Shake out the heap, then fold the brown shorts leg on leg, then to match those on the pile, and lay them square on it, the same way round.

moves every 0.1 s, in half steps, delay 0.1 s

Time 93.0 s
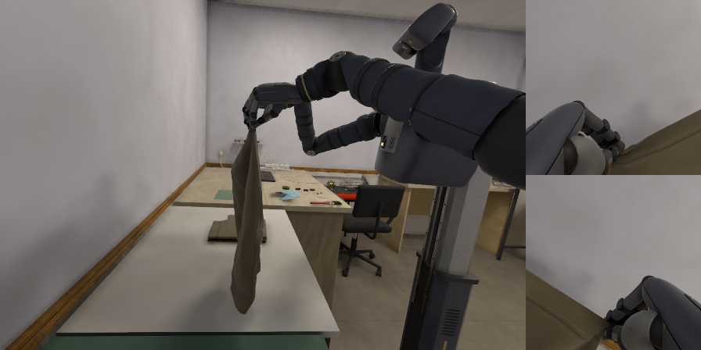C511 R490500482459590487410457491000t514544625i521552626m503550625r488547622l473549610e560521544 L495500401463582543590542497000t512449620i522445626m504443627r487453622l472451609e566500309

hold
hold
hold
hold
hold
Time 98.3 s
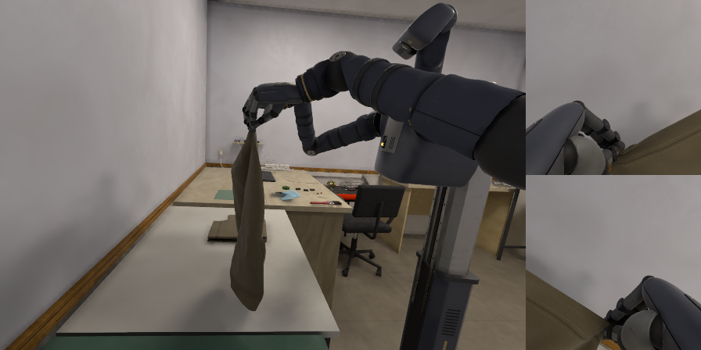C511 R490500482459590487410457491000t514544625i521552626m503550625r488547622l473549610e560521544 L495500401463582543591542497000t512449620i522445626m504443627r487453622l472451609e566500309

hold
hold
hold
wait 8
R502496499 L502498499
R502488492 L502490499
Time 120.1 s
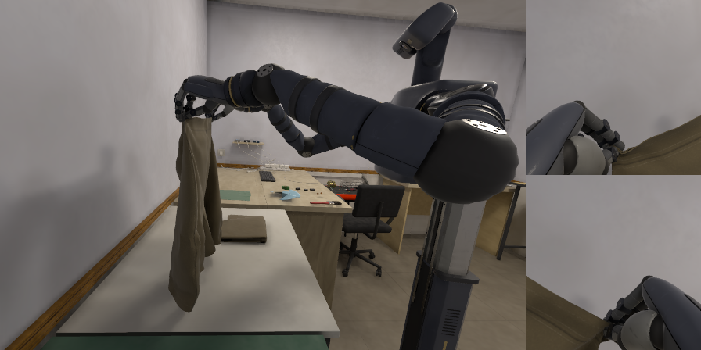C511 R448497475436574481426433489000t513544624i521553626m503550625r488547622l473549610e550522529 L453497395443568546574567492000t511449620i521445626m504443627r487453622l472451609e554507319

R448498494496498512500 L448498492501502512500
R448498494497498514500 L449498493501502512500
R449500496499498513500 L448498494501502512500
R451500495498498511500 L447500493501502512500
R449500493498498511500 L448498492501502512500
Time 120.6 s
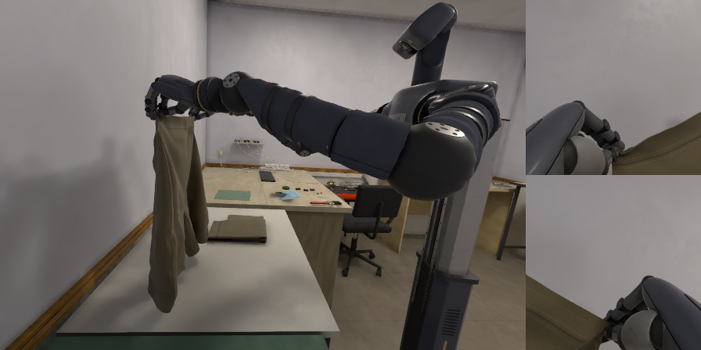C511 R433497473429567478434426489000t513544624i521552626m503550625r488547622l473549610e546520522 L438497393437562548566574491000t511449620i521445626m504443627r487453622l472451609e548508324

R448498494499500513500 L449500493501502512500
R448498494498500511500 L449498493501502512500
R448498494498498511500 L449498493501500512500
R451500495498498511500 L449498493501500512500
R456500496498498511500 L453500495501502512500
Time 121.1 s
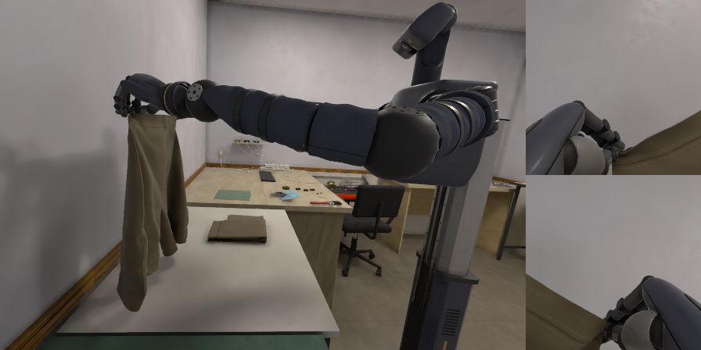C511 R419497471423559476442419489000t513544625i521552626m503550625r488547622l473549610e541513514 L424497392432555549558581490000t511449620i521445626m504443627r487453622l472451609e541501330

R462498497498498511500 L459496494500502510500
R470498499 L468498492500500507500
R479498497499500506500 L477498494499500506500
R486498500 L485500496
R492498498499500503500 L493498497499500503500
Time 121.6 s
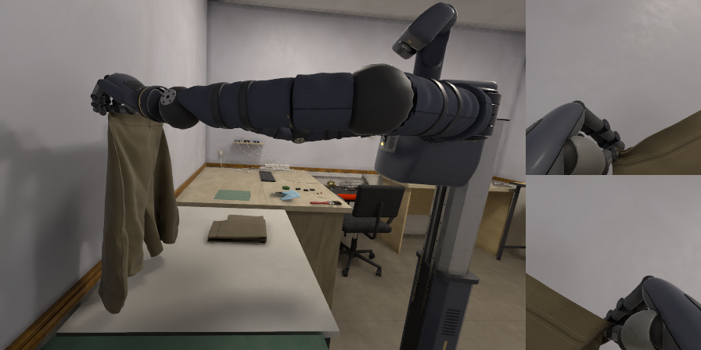C511 R410497471419554475447416489000t513544625i521552626m503550625r488547622l473549610e537504508 L415497390429550550553584489000t511449620i521445626m504443627r487453622l472451609e536489336

hold
R501498502 L500498500
hold
hold
hold
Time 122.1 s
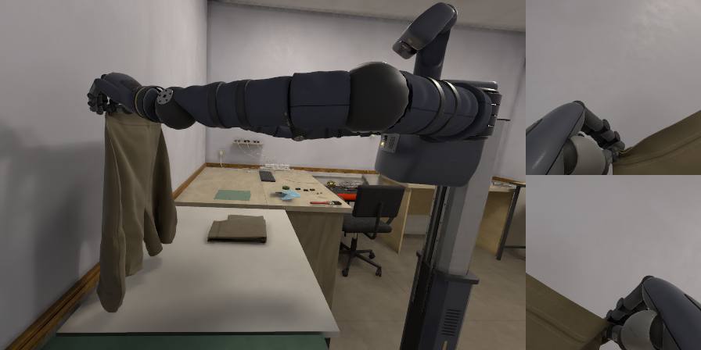C511 R410497471419553475448415490000t513544625i521552626m503550625r488547622l473549610e537503507 L415497390429550550552585489000t511449620i521445626m504443627r487453622l472451609e535489337

hold
hold
hold
L503498501
hold
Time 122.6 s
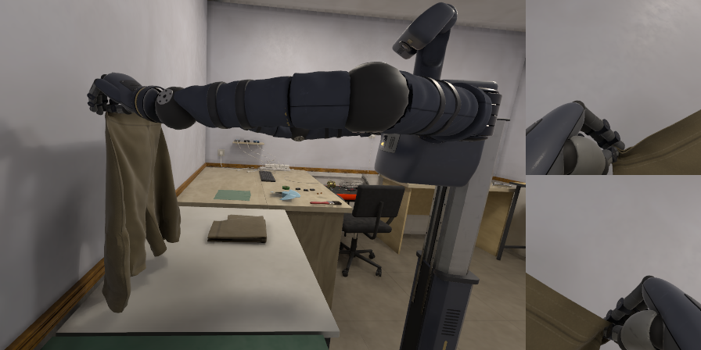C511 R410497470419553475448415490000t513544625i521552626m503550625r488547622l473549610e537503507 L415497390429550550552585489000t511449620i521445626m504443627r487453622l472451609e535489337

hold
R501504502 L503504501
R501512502 L502512499
R503524501500498500500 L502522499500502500500
R503534501501496497500 L503532501499502498500
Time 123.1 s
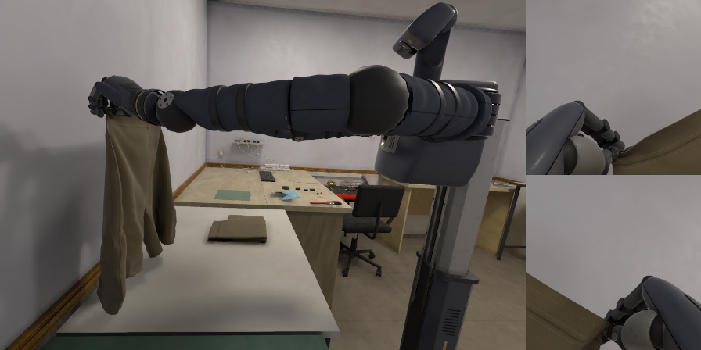C511 R410500470419553474448415489000t513544625i521552626m503550625r488547622l473549610e537503508 L415499390429550550552585489000t511449620i521445626m504443627r487453622l472451609e535491337

R504546502501496497500 L506546501499502496500
R508552502501496497500 L506554501501504497500
R510556500501496497500 L509556499499504498500
R513552501501494497500 L512554499498504497500
R514544503501494497500 L514544500
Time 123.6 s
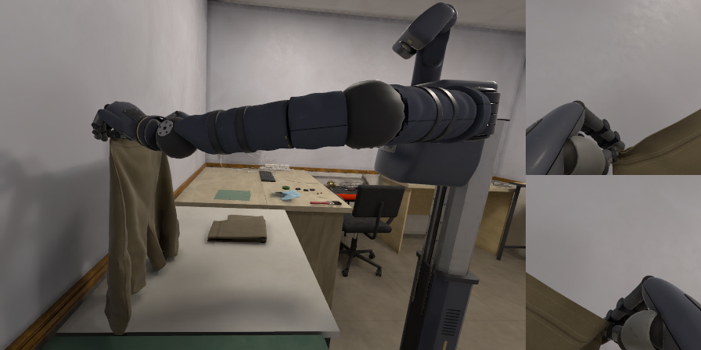C511 R412514471422556471446417486000t513544625i521552626m503550625r488547622l473549610e538506510 L417514390432553552555583487000t511449620i521445626m504443627r487453622l472451609e535496337

R516536502502496496500 L516536502499504496500
R518528502501496494500 L518528502499504496500
R521522503501496494500 L520522501498502494500
R527520504503494493500 L526520502498502494500
R533520502503494493500 L533516502498504494500
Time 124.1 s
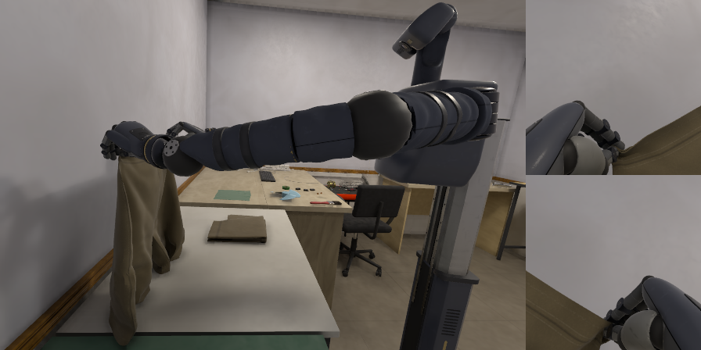C511 R417523471427561469442421482000t513544624i521552626m503550625r488547622l473549610e541510516 L422522391437557553558580484000t511449620i521445626m504443627r487453622l472451609e538498334

R540518502501496494500 L540518502497504492500
R546516503503496493500 L544516501497504492500
R551512504503496493500 L550514502498504494500
R557510505503496493500 L556512503498502494500
R561510504500494493500 L561512504498502494500
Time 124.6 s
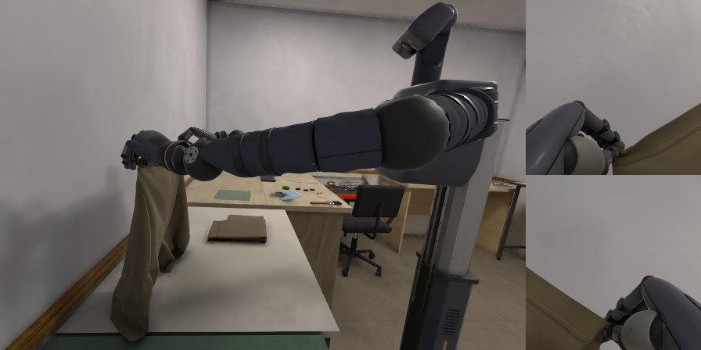C511 R429527472431565468438424479000t513544624i521552626m503550625r488547622l473549610e549521526 L434527391442561553563576482000t511449620i521445626m504443627r487453622l472451609e546502325

R564508505500494493500 L564510505498504494500
R565508504503496493500 L567508506498504494500
R563506503503496493500 L565504507498504494500
R557502502501496494500 L559502506498504494500
R548500503501496497500 L548498503
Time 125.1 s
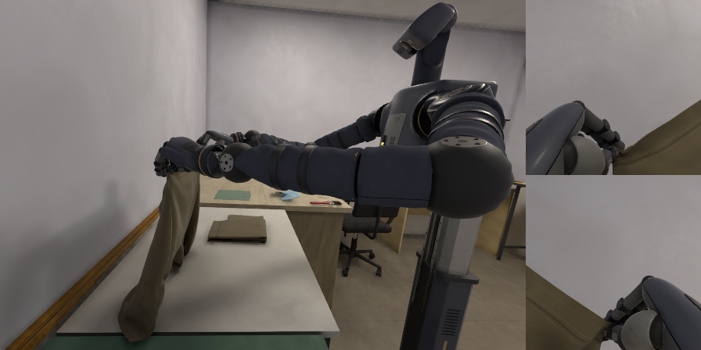C511 R446529473436569467435428475000t513544624i521553626m503550625r488547622l473549610e559529536 L451529393447566553566572478000t511449620i521445626m504443627r487453622l472451609e558514318

R534500504501496497500 L536498502
R520500501501498497500 L521498503499500498500
R510500500 L510498500
hold
hold
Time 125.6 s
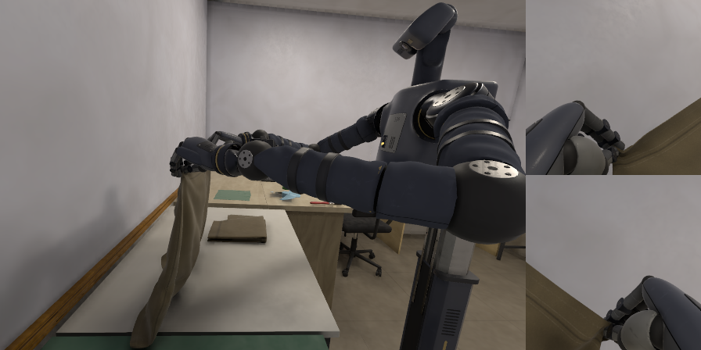C511 R451529473438570466434429474000t513544624i521553626m503550625r488547622l473549610e562530539 L456529393448567553567571478000t511449620i521445626m504443627r487453622l472451609e563518317

R500498500
hold
hold
hold
hold
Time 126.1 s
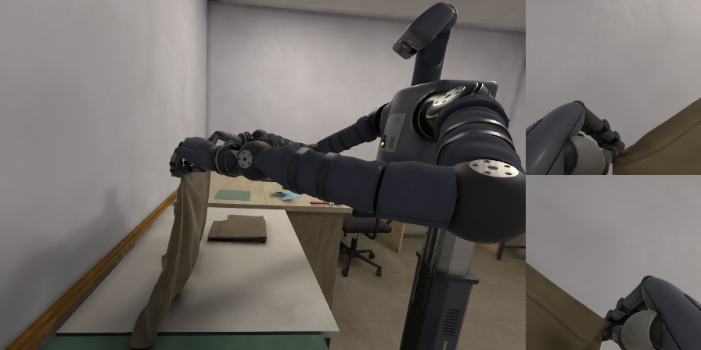C511 R451529473438571466434429474000t513544624i521553626m503550625r488547622l473549610e562530539 L456529393448567553567571478000t511449620i521445626m504443627r487453622l472451609e563518317

hold
hold
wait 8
R503502501 L503500501
R506504501 L506504501
R511508502 L511508502
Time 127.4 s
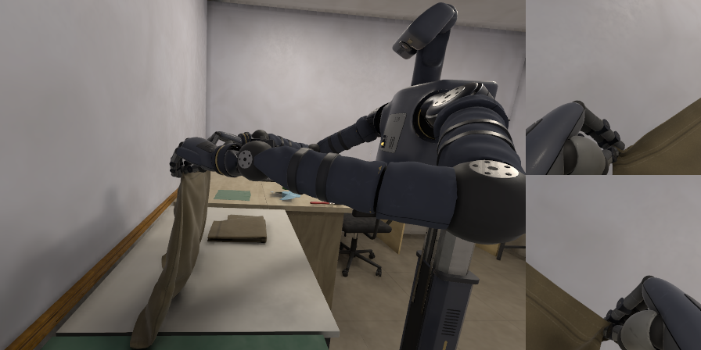C511 R452530473438570466434429474000t513544624i521553626m503550625r488547622l473549610e562530539 L457530393448567553567571478000t511449620i521445626m504443627r487453622l472451609e563518317

R516512502501500497500e510502510 L516512502501500497500
R520520501 L520518501
R526522502501502497500 L524524500499500498500
R530530501501502497500 L530530501498500497500
R533534502502500496500 L534534504499500496500
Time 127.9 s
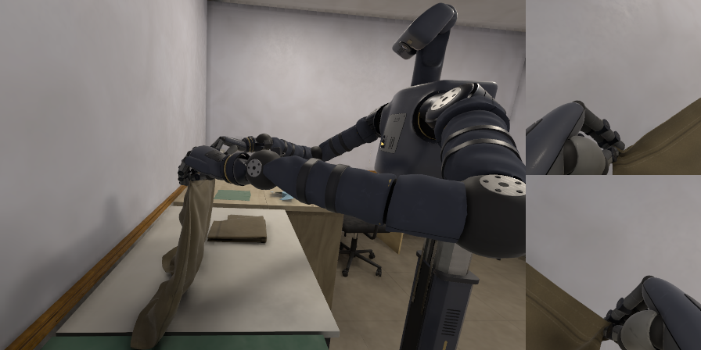C511 R457535474439572467432431475000t513544624i521553626m503550625r488547622l473549610e567534541 L462535393449568553569569477000t511449620i521445626m504443627r487453622l472451609e568523316

R538540503502500496500 L539540505499500496500
R544544504502502496500 L543544502499498496500
R546546503501502494500 L546546503499498496500m501515492
R546546503501502494500 L546546503498498497500
R546546503502502496500 L546548503498500497500
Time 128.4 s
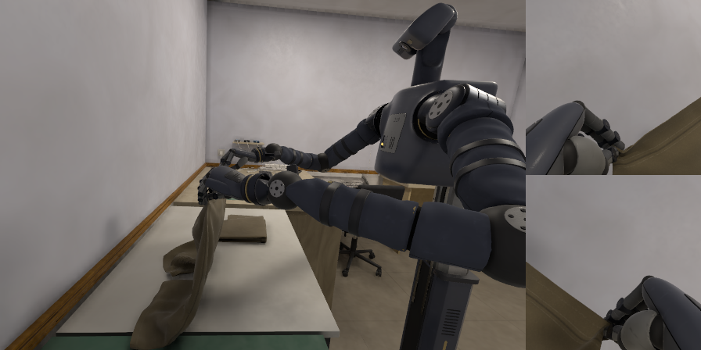C511 R468548475442575469429434475000t513544624i521553626m503550625r488547622l473549610e577542543 L473548394451570551572566478000t511449620i521445626m504443627r487453622l472451609e578533317

R547548502502502496500 L546548503498500494500
R546548503501502494500 L547546505498498494500
R546548503501502494500 L547546505499498496500
R546548503502502496500 L546548503499500496500
R547546502502502496500 L546548503498500494500
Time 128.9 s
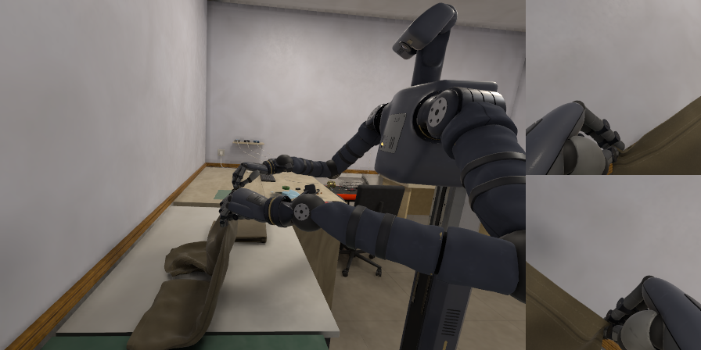C511 R481561475444578472426438475000t513544624i521553626m503550625r488547622l473549610e590549543 L486561395454573550575562478000t511449620i521445626m504442627r487453622l472451609e590540318

R546546500501502494500 L546546503
R544546501501502494500 L546548503499498496500
R546548503501502494500 L546546503498498494500
R546548503501502494500 L547548505
R546546503 L546548503497500495500
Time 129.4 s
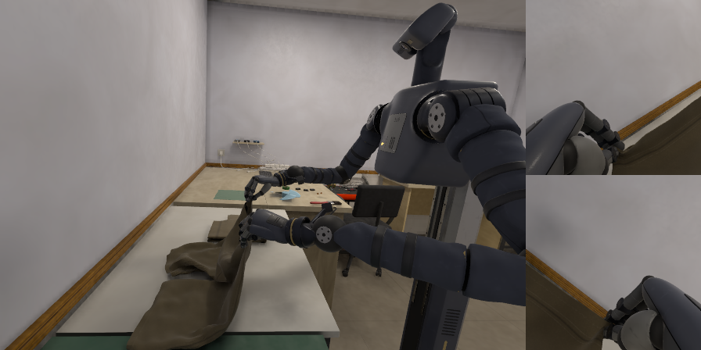C511 R493574476447581474422442476000t513544624i521553626m503550625r488547622l473549610e603554542 L498574396456576549578559478000t511449620i521445626m504442628r487453622l472451609e603545321

R547546502502500496500 L546548503498498494500
R547548502503502493500 L546546503499498496500
R546548503 L546546503499498496500
R546546503502502496500 L546546503498500494500
R546546503501502494500 L547548505497500495500
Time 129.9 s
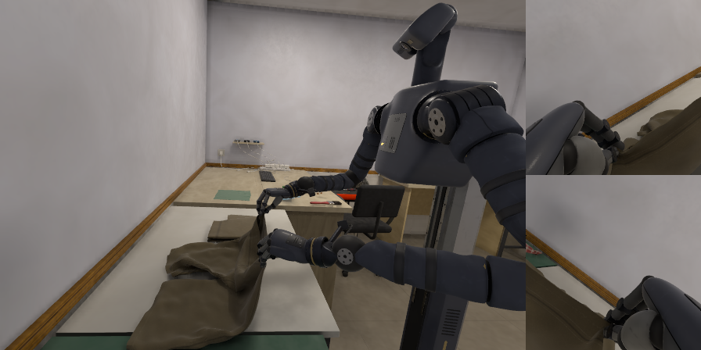C511 R506587477450583476420445476000t513544624i521553626m503550625r488547622l473549610e616558539 L511587397460578547581555478000t511449620i521445626m504442628r487453622l472451609e614548325

R546546503501502494500 L547548505497498495500
R546548503502502496500 L547548502498498494500
R546548503502502496500 L547546502
R547548502501502494500 L546546503499498496500
R547546502503504493500 L546546503498496494500
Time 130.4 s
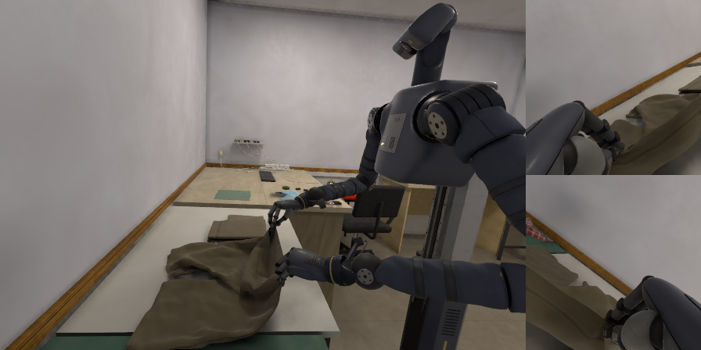C511 R519600478454586478417449477000t513544624i521553626m503550625r488547622l473549610e629559535 L523600397462581545583551478000t511449620i521445626m504442628r487453622l472451609e625549329

R547546502503504493500 L547546505499496491500
R546546503502506492500 L547546505499494491500
R546546503502508492500e540502477 L546548503499492491500
R546546503502508492500e541500475 L546546503497492492500
R544544501502506492500e540500470 L544542504497492492500
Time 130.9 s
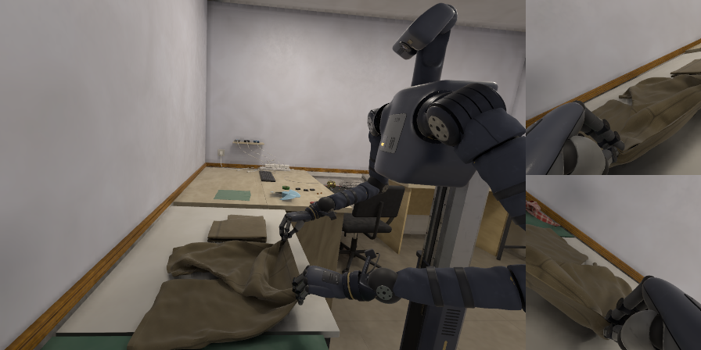C511 R531613478459589482412456481000t513544624i521553626m503550625r488547622l473549610e641560528 L536613398466584542588544483000t511449620i521445626m504442628r487453622l472451609e636551338

R542540501502506492500 L541540504497492492500
R537536501503506493500 L538536503498492494500
R531530503501506494500 L533532502500494493500
R526526502501504494500 L527526501498496494500
R520520501502502496500 L520520501499496496500
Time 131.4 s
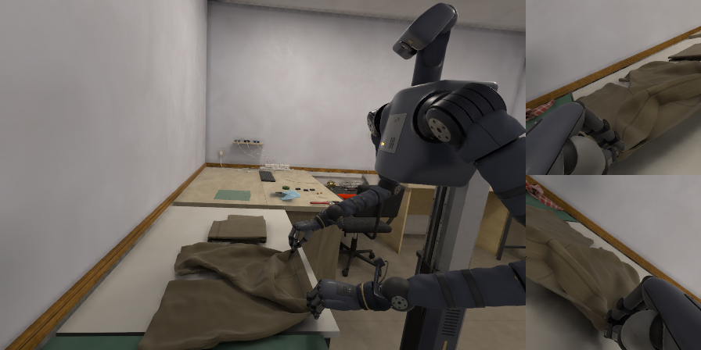C511 R541622479463592485409461485000t513544624i521553626m503550625r488547622l473549610e649560521 L546622399469587539591539488000t511449620i521445626m504442628r487453622l472451609e644551345

R517516500501502497500 L516516502
R513510501 L511512502499498498500
R507506500501502497500 L507506500
L504502499
R500500500
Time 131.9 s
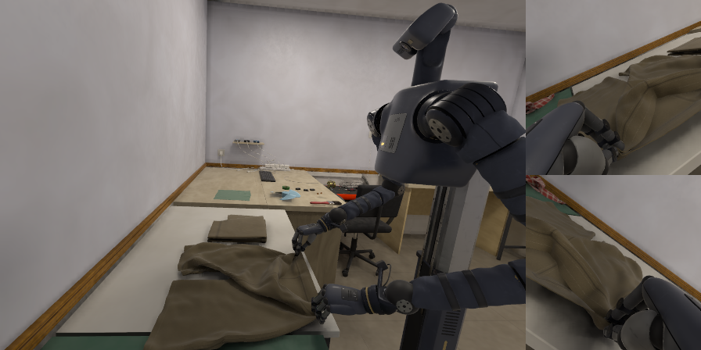C511 R544625479465593486408463486000t513544624i521553626m503550625r488547622l473549610e651560518 L548625399469587538592538489000t511449620i521445626m504442628r487453622l472451609e646551348

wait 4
R500500500
hold
hold
R500500500t506531484i498479491m502492496r499502500l499502500
Rt503511494i500497498m501504499r499507500l498511501
Rt502486500i500512500m501517500r499524502l498520501
R500500500t501478500i499519499m500523501r499524500l500520500
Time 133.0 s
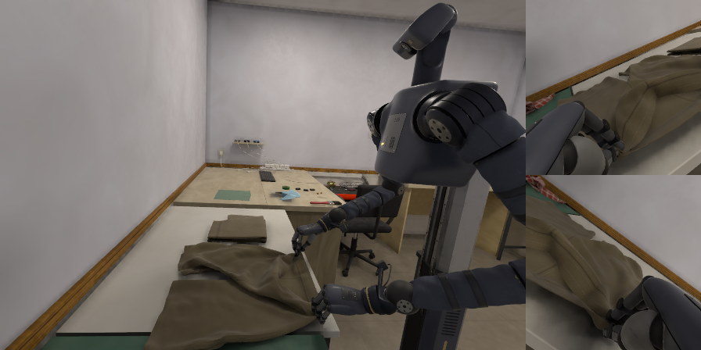C511 R543625479465593486408463486000t514544624i522554627m504553625r487551622l471554610e651560518 L548625399469587538592538489000t511449620i521445626m504442628r487453622l472451609e646551348

Rt501473500i499520498m500519499r501519500l500515499
Rt500484501i500512499m500510500r501507498l502509499
Rt500494500i500503499m500502499l501505499
Ri500499500
Rt500501500m500499500
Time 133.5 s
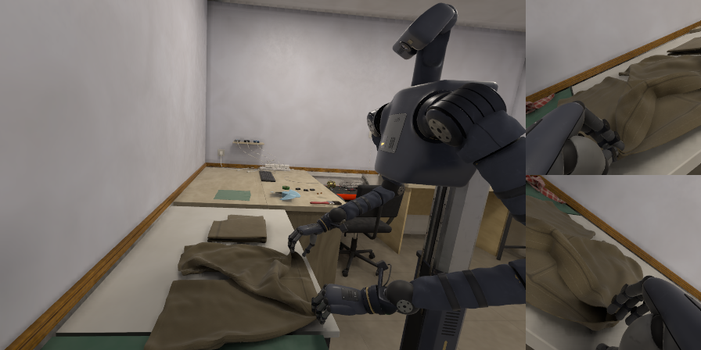C511 R543625479465593486408463486037t515520624i521573625m504573625r487573621l472575609e651560518 L548625399469587538592538489000t511449620i521445626m504442628r487453622l472451609e646551348

Rt500501500
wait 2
R501496502
R504492502t500499500i500501500m500501500r500501500l500501500
R505486504
R508480504i500502500m500502500r500502500l500502500
R510472508t500499500
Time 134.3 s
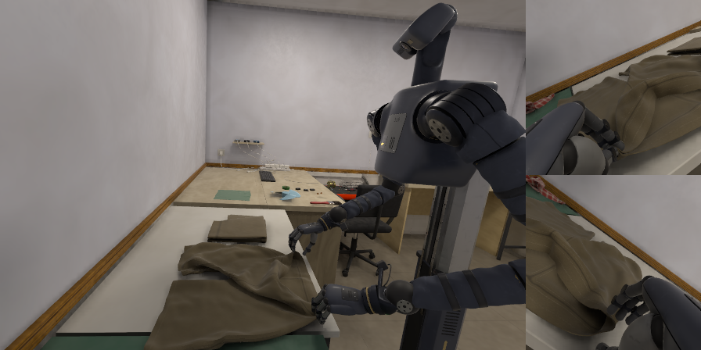C511 R545622480465593486408463486038t515520624i521574625m504574625r487574621l472576609e652559520 L548625399469587538592538489000t511449620i521445626m504442628r487453622l472451609e646551348

R511468509t500498500m500502500r500502500l500502500
R510470508500496500500
R506474505500492500500i500501500
R501480502503484501500
R498486501504476499500
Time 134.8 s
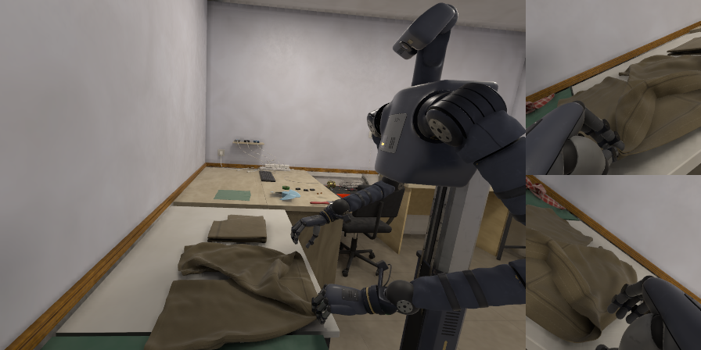C511 R547615481466593485409463482042t515518624i521575625m504576625r487576621l472578609e652554530 L548625399469587538592538489000t511449620i521445626m504442628r487453622l472451609e646551348

R498488501505470497500
R498488501505470497500t500499500l500501500
R498488501505470497500
R497490499505470497500i500501500m500501500r500501500
R496490501506470498500
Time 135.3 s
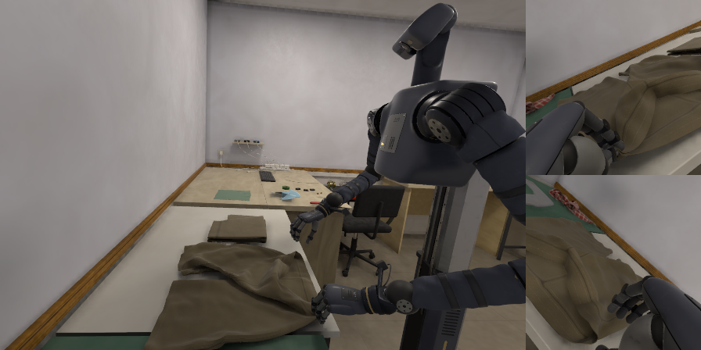C511 R546612481472594481416467456043t515518624i521575625m504576625r487576621l472578609e635545551 L548625399469587538592538489000t511449620i521445626m504442628r487453622l472451609e646551348

R496490501503470498500
R496492501503470498500
R497492502505470497500
R496492501505470497500
R493492500505470497500t500499500r500501500l500501500
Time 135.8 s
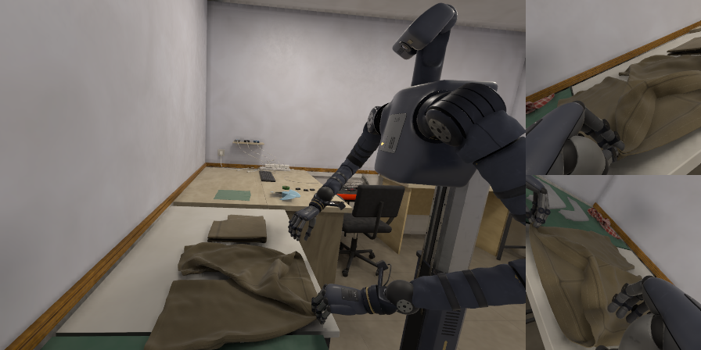C511 R546610481480596479431471433044t515518624i521576625m504576625r487577621l472579609e614533563 L548625399469587538592538489000t511449620i521445626m504442628r487453622l472451609e646551348

R492494498505470497500
R492494498505470497500i500501500m500501500
R492496498505470497500
R489496498505472497500
R487496499505472497500
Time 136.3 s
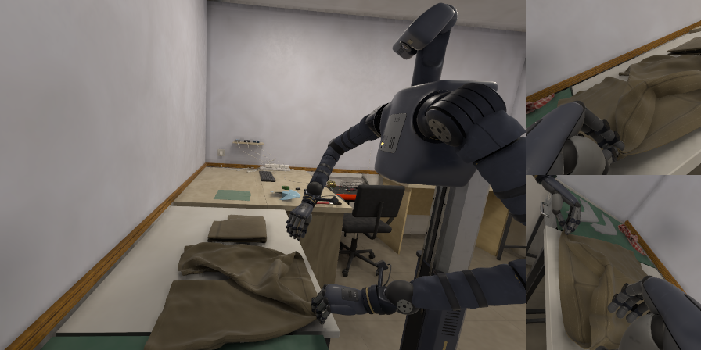C511 R544608481488597480452476416045t515517624i521577625m504577625r487578621l472579609e589517566 L548625399469587538592538489000t511449620i521445626m504442628r487453622l472451609e646551348

R487498499505470497500t500499500l500501500
R486498500506472498500
R486498500506476498500
R490500500505480497500
R493500500503484498500
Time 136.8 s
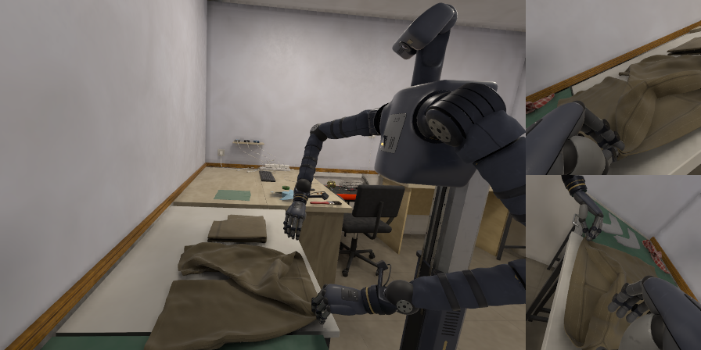C511 R540608481494598482473481406046t515516624i521577625m504577625r487578621l472580609e566502557 L548625399469587538592537489000t511449620i521445626m504442628r487453622l472451609e646551348

R494500499502490499500
R496500498502494499500
R497500499502496499500
R500500500
hold
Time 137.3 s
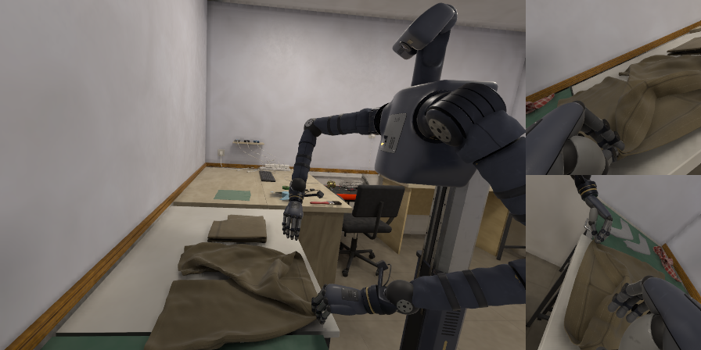C511 R539608481496598483480483404046t515516624i521577625m504577625r487578621l472580609e561499553 L548625399469587538592538489000t511449620i521445626m504442628r487453622l472451609e646551348

hold
R498502497
R496508493503502501500t500501500r500499500l500498500
R491514487506504498500t501507499i500498500m500499500
R488520482509504496500t500503500m500497500r500497500l500497500
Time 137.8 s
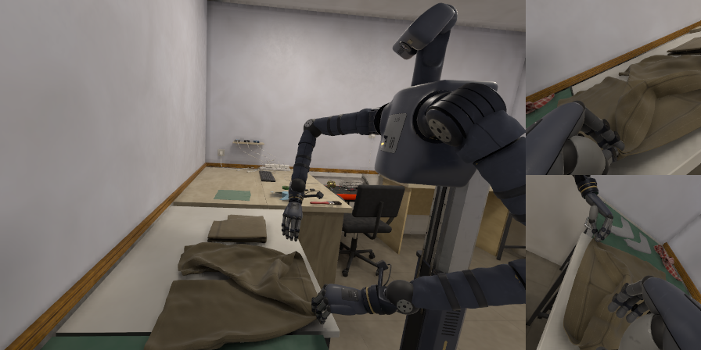C511 R538609480497599485479485403045t515518624i521577625m504577625r487577621l472579609e560501552 L548625399469587538592538489000t511449620i521445626m504442628r487453622l472451609e646551348

R485524478511506498500t500507499i500497500m500498500
R487526480511506498500t501516497i500491499m500495499r500496500l501497500
R490528485512506497500t500501500i500499500m500499500
R491528487511506498500t501509498i500495499m500496499r500497500l500497500
R494528492511506498500t499493502i500501501m500498501
